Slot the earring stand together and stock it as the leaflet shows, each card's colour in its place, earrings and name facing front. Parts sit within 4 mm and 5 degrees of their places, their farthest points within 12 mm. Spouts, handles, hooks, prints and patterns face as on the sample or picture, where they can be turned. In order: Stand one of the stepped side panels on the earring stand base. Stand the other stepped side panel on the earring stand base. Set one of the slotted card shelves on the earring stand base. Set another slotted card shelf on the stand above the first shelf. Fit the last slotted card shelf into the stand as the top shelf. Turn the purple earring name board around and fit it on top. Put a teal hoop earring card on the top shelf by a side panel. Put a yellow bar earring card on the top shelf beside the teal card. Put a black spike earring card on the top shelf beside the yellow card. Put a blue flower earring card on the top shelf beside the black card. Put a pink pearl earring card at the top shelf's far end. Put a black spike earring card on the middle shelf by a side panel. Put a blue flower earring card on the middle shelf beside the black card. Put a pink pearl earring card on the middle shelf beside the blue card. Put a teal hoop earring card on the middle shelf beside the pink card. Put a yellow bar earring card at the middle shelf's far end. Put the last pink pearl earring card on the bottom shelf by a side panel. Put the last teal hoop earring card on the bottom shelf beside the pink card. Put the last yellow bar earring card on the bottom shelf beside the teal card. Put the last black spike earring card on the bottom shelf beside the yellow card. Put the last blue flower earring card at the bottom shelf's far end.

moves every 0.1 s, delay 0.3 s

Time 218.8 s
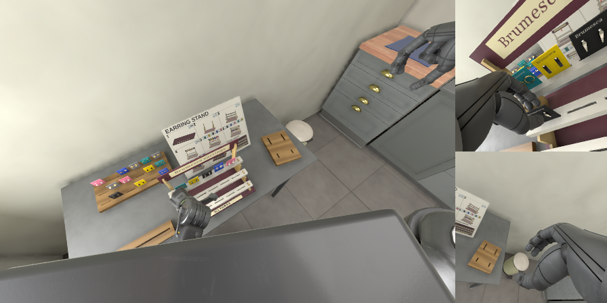C559 R588551322499600500486500599036t513515604i520563605m505563605r491534556l482532550e627539242 L460663293494600507571509430014t512475604i520450607m506448605r491465549l482466545e455620201

L499500499501500500500l501500501
L499500499502499501500r500500501l501500501
L499500498504498503500r500500501
L500500498506498505500
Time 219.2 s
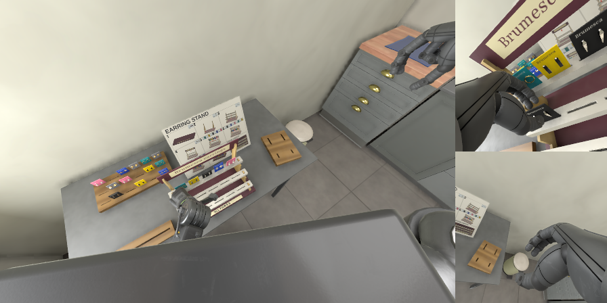C559 R588551322499600500486500599036t513515604i520563605m505563605r491534556l482532550e627539242 L460663293494600507571509430019t513477604i520444606m506445605r492466554l482467549e455620201

L501500497508498506500
L501500497508498506500
L500497497508498505500
L500493498507499504500
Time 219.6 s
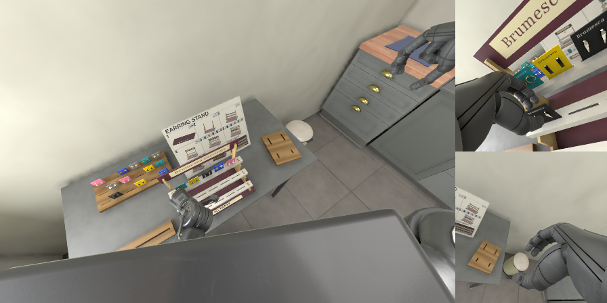C559 R588551322499600500486500599036t513515604i520563605m505563605r491534556l482532550e627539242 L460663293490599511572515432019t513477604i519444606m506445605r492466555l482467550e455619200

L500490498506499504500
L500488499506500504500
L500487498506500504500e496499496
L499486498506500504500
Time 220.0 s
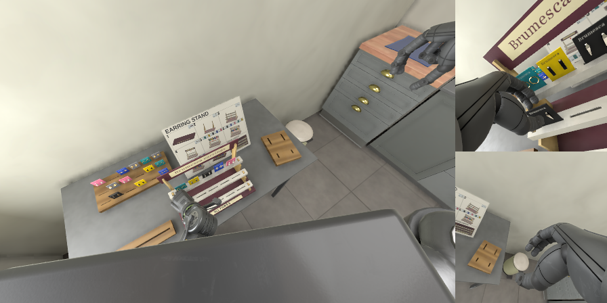C559 R588551322499600500486500599036t513515604i520563605m505563605r491534556l482532550e627539242 L460662293484597520572525435019t513477604i519444606m506445605r492466555l482467550e455618198

L489488497503502501500
L475491496499503499500
L457497496496505496500
L445501498495506495500e453495493
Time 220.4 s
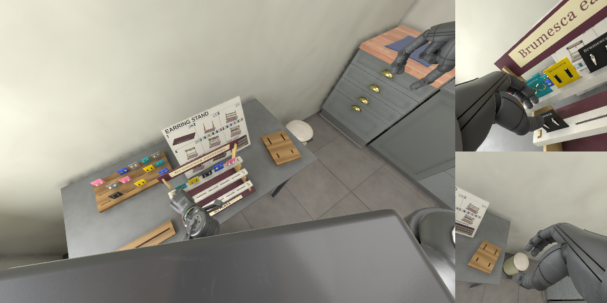C559 R588551322499600500486500599036t513515604i520563605m505563605r491534556l482532550e627539242 L460657293480594526570532437019t513477604i519444606m506445605r492466555l482467550e454618197

L437505503495507494500
L433507508495507494500
L433508514495506494500
L434508518495506495500e442492516
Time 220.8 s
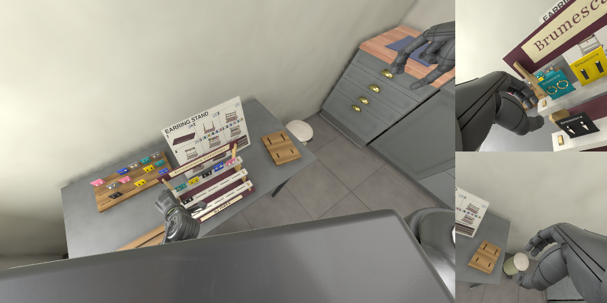C559 R588551322499600500486499599036t513515604i520563605m505563605r491534556l482532550e627540242 L446657292485596523568527432019t513477604i519444606m506445605r492466555l482467550e445617194

L436509523495505496500e444492522
L437510526495505496500e447490527
L438511530496505497500e452490531
L440511533496505497500e456490535
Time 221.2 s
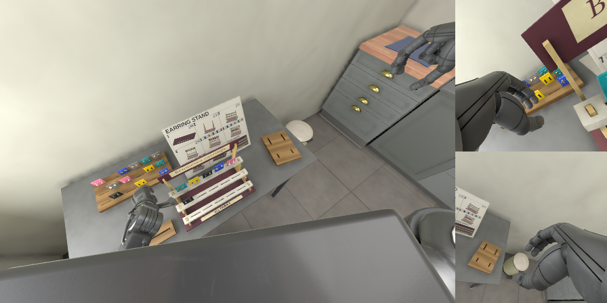C559 R588551322499600500486500599036t513515604i520563605m505563605r491534556l482532550e627539242 L425660296493598518564518425019t513477604i519444606m506445605r492466555l482467550e426615196

L442512535496504498500e461490539
L443513537495504498500e466490542
L445514539495504499500e472491546
L447515540495504499500
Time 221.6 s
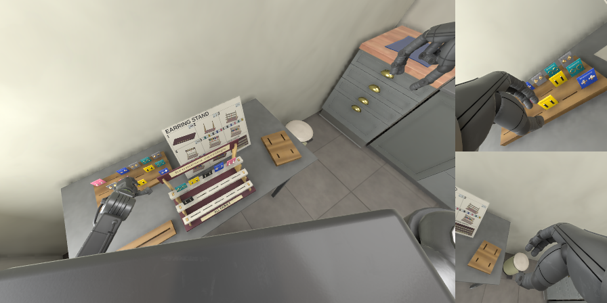C559 R588551322499600500486500599036t513515604i520563605m505563605r491534556l482532550e628539242 L406664306498599513560512421019t513477604i519444606m506445605r492466555l482467550e410612206

L450516540496504499500
L453516540496504500500
L460516536496503500500
L467515531496503501500
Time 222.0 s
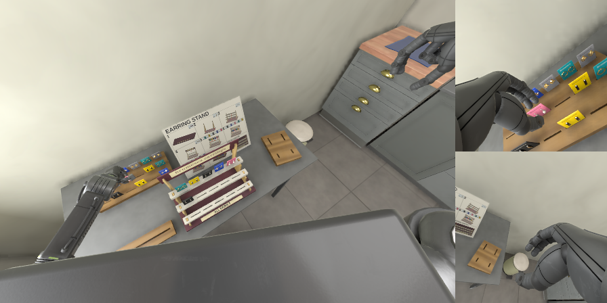C559 R588551322499600500486500599036t513515604i520563605m505563605r491534556l482532550e628539242 L390668317500600508557506418019t513477604i519444606m506445605r492466555l482467550e400609221

L476515523497503500500
L484513516497503500500
L491509509
hold
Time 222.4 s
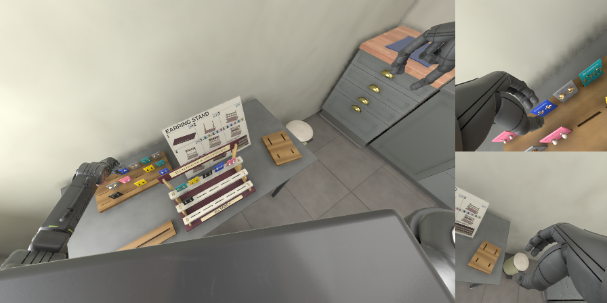C559 R588551322500600500486500599036t513515604i520563605m505563605r491534556l482532550e628539241 L375675331500600502553502415019t513477604i519444606m506445605r492466555l482467550e397607237

L499502501500500501500
hold
hold
hold
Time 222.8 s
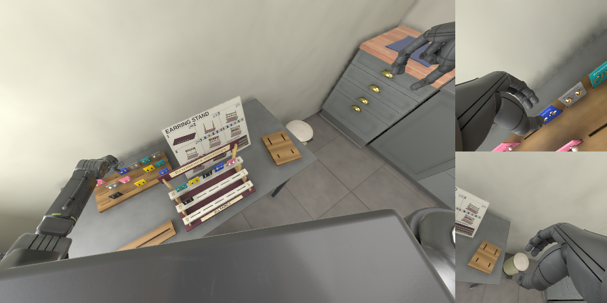C559 R588551322500600500486500599036t513515604i520563605m505563605r491534556l482532550e628539241 L372677334501600500551500414019t513477604i519444606m506445605r492466555l482467550e398606245

L500504499t500497501i500505500m500504501
L501509499t500496501i500506500
L501512499t500496500i500506500m500505500
L501513499t500494500i500506500m500506500
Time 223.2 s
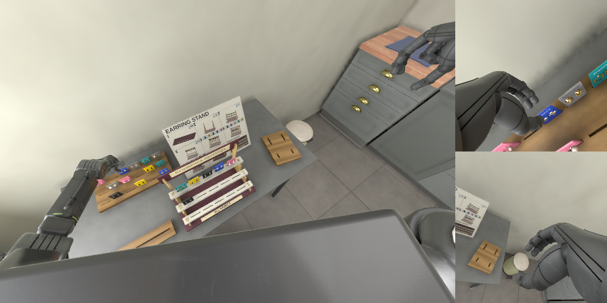C559 R588551322500600500486500599036t513515604i520563605m505563605r491534556l482532550e628539241 L372678334500600500551500414019t513477604i519444606m506445605r492466555l482467550e398606246

L501509499t500494500i500506500m500506500
Lt500495500i500507500m500506500
Lt500494499m500505499
Lt500496499i500502499m500502499
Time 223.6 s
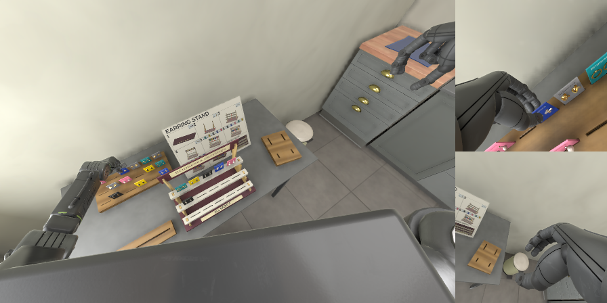C559 R588551322500600500486500599036t513515604i520563605m505563605r491534556l482532550e628539241 L372681334500600500551500414008t513472605i520451606m506451606r492466555l482467550e400607247

Lt500494498i499503499m499502499r500500499
Lt501492497i499504498m499503498r500500498l500500498
hold
L500499499t501492498i499505498m500505498r500500498l501500498
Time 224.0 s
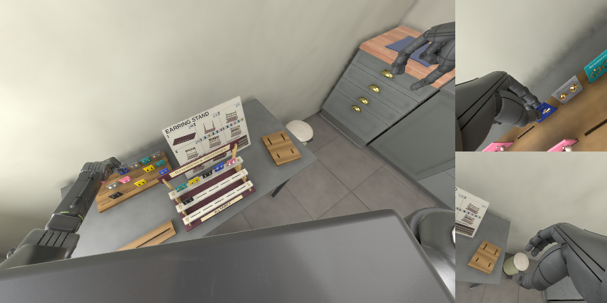C559 R588551322500600500486500599036t513515604i520563605m505563605r491534556l482532550e628539241 L372682334500600500551500414000t513468605i520456606m506456606r492466555l482467550e400607248

L499493499m500504498r500500498l501500498
L500485498r500500498
L502475496500500501500
L506467492501500503500t501492497r500500498l500500498
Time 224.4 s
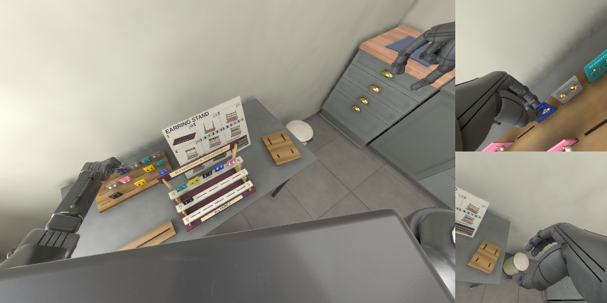C559 R588551322500600500486500599036t513515604i520563605m505563605r491534556l482532550e628539241 L372682334500600500551500414000t513467605i520457605m505457605r492466553l483467548e400607248

L514460482502499505500
L524454473502498508500
L533453465503498510500r500499498l500499499
L539455461504498510500
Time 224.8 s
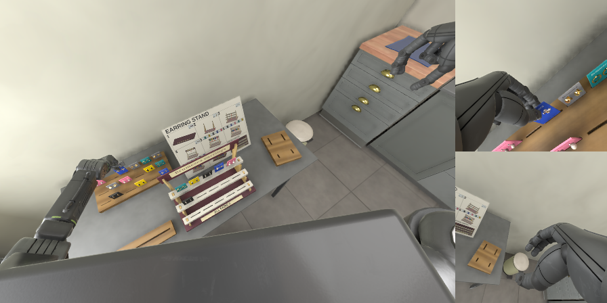C559 R588551322500600500486500599036t513515604i520563605m505563605r491534556l482532550e628539241 L373674332498600500552501414000t513467605i520457605m506456605r492466551l483467545e398606243

L544459458505499510500e499496453
L547463457506499509500e503497455
L550467457506500509500e508499458
L553471457507500508500e514501460
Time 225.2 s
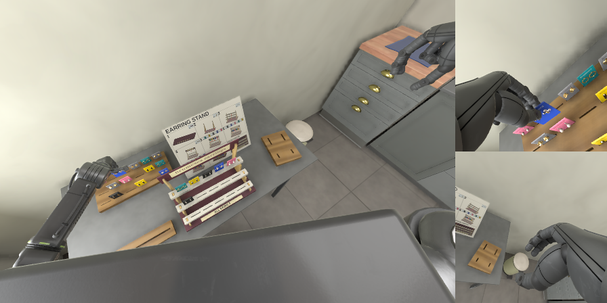C559 R588551322500600500486500599036t513515604i520563605m505563605r491534556l482532550e628539241 L382661324489599503553509415000t513467604i520457605m506456605r492465549l482467544e395605228

L555475458507501506500
L557478458507501505500
L559481459507502504500e541513458
L561484461508502503500e561517451
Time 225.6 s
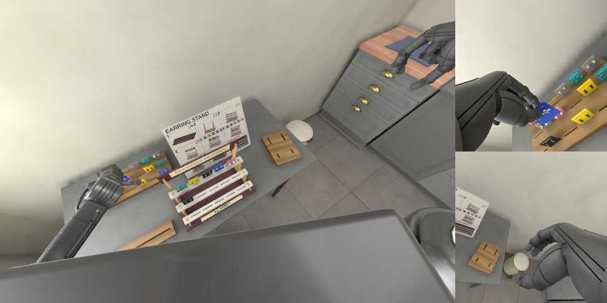C559 R588551322500600500486500599036t513515604i520563605m505563605r491534556l482532550e628540242 L399649309477597511551522417000t513467604i520457605m506456605r492465549l482466544e397605213

L562487463508502502500e576515448
L563489465508503501500e572507452
L564493469507503499500e561499459
L566497472507504497500e549494468
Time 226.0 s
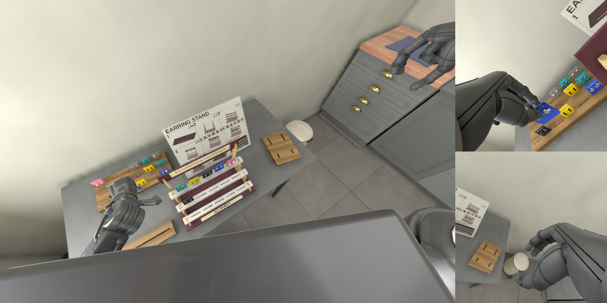C559 R588551322500600500486500599036t513515604i520563605m505563605r491534556l482532550e628539242 L419643296473594520548531418000t513467604i520457605m506456605r492465548l482466544e408608200

L567501478506504495500e543494476
L568505484505504493500e539496485
L567511494502504490500e533505499
L565516505499504486500e522515517
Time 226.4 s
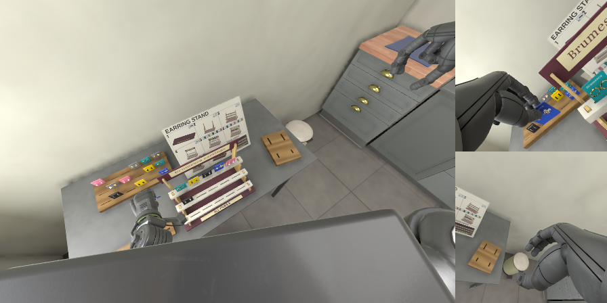C559 R588551323499600500486500599036t513515604i520563605m505563605r491534556l482532550e627539242 L437640287474593528546537419000t513467604i520457605m506456605r492465548l482466544e429609186

L555522520495503484500e517525534
L543527531491501483500e518529544
L528528537488500484500
L515527537488499486500
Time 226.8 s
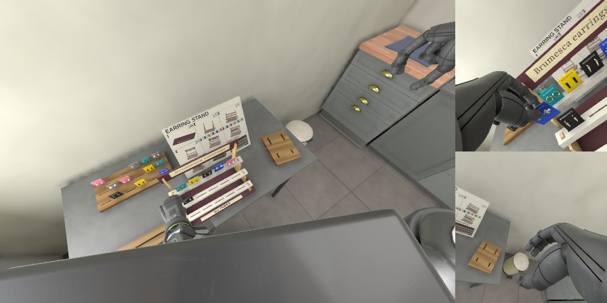C559 R588551323499600500486499599036t513515604i520563605m505563605r491534556l482532550e627539242 L462644285486594531546534418000t513467604i520457605m506456605r492465548l482466544e440610184

L506523529490499490500
L501518519
L499511509497500497500
hold
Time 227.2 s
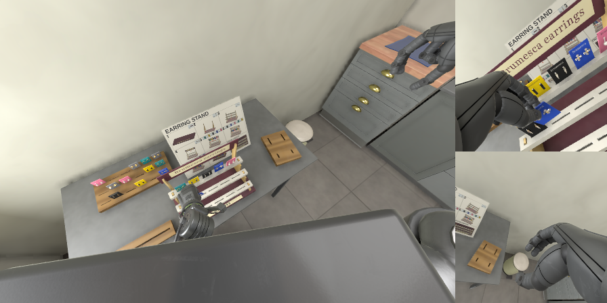C559 R588551322500600500486500599036t513515604i520563605m505563605r491534556l482532550e627539242 L471653295502598519551516415000t513467604i520457605m506456605r492465548l482466544e446619198

L499502500
hold
hold
hold
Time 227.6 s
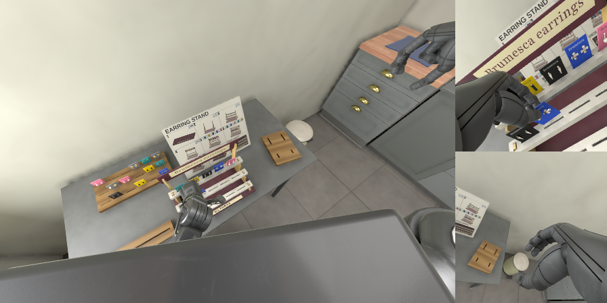C559 R588551322499600500486500599036t513515604i520563605m505563605r491534556l482532550e627539242 L472657299506599516552510415000t513467604i520457605m506456605r492465548l482466544e448621204

L499501500499500499500
L499503499497500498500
L499505499496500498500
L498506500
L497506501
L498506502498500502500
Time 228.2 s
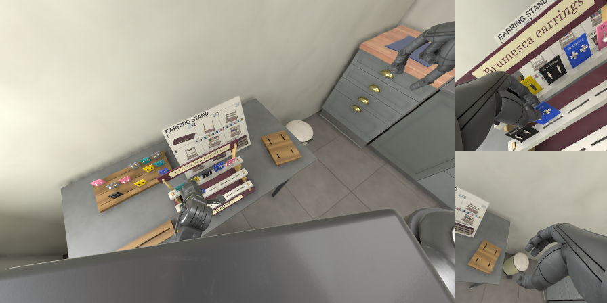C559 R588551322499600500486500599036t513515604i520563605m505563605r491534556l482532550e627539242 L472658299506599514552509415000t513467604i520457605m506456605r492465548l482466544e448621204

L500506502497500506500
L503506502495499509500
L504505502496497509500
L503505502498494507500
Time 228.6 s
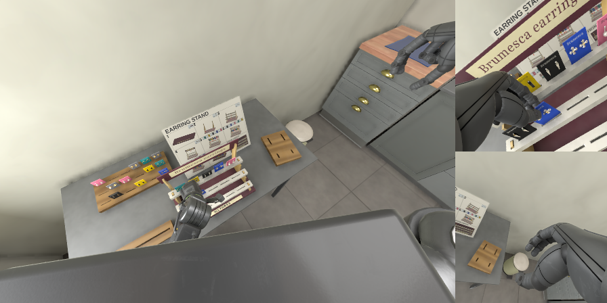C559 R588551322499600500486500599036t513515604i520563605m505563605r491534556l482532550e627539242 L471660299507599511552506415000t513467604i520457605m506456605r492465548l482466544e448621205

L501505502500493505500
hold
hold
hold
